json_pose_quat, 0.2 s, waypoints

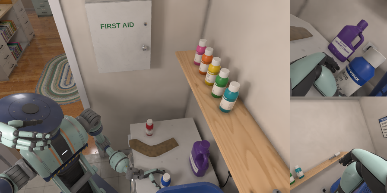R 276 -46 1645, 31 82 -48, 95 -21 24, 96, tips 15 -12 123, 21 106 124, 4 106 125, -13 107 122. L 550 332 890, 97 -5 -25, -5 -100 0, 72, tips 15 -5 125, 21 -92 125, 4 -93 125, -12 -94 122. Camera 773 -145 2161, -44 57 -70, 80 61 0
{"right": {"position": [0.276, -0.046, 1.645], "rotation": [0.229, -0.631, -0.585, -0.456], "gripper": 0.096, "thumb": [0.015, -0.012, 0.123], "index": [0.021, 0.106, 0.124], "middle": [0.004, 0.106, 0.125], "ring": [-0.013, 0.107, 0.122]}, "left": {"position": [0.550, 0.332, 0.890], "rotation": [0.014, 0.789, -0.021, 0.614], "gripper": 0.072, "thumb": [0.015, -0.005, 0.125], "index": [0.021, -0.092, 0.125], "middle": [0.004, -0.093, 0.125], "ring": [-0.012, -0.094, 0.122]}}

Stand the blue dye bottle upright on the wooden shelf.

{"right": {"position": [0.275, -0.046, 1.645], "rotation": [0.229, -0.630, -0.585, -0.456]}, "left": {"position": [0.561, 0.331, 0.887], "rotation": [0.016, 0.790, -0.022, 0.613], "gripper": 0.078, "thumb": [0.015, -0.001, 0.124], "index": [0.021, -0.093, 0.125]}}
